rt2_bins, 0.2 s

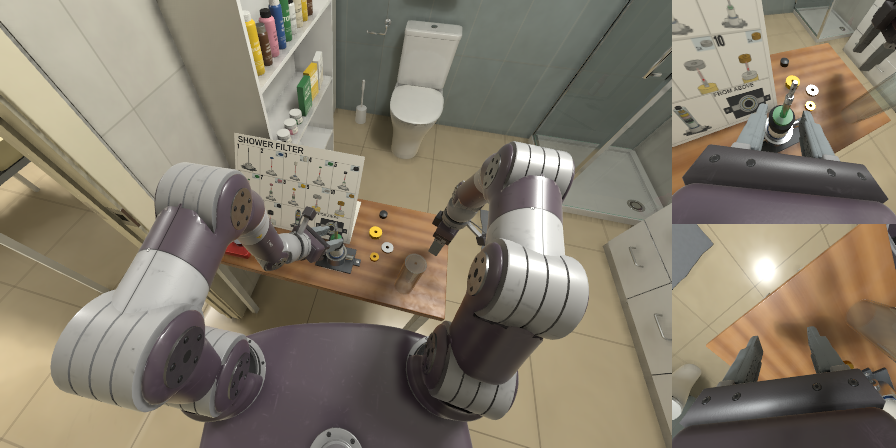R 432 -321 90, 0 0 -100, -77 64 0, 64. L 414 12 155, 54 -58 -61, -73 -68 0, 46. Base. Head 0 56. Camera 14 -2 818, 56 0 -83, 0 -100 0

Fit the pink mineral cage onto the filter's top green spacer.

0 128 128 128 128 128 128 82 116 154 136 128 128 129 82 128 128 128 128 128
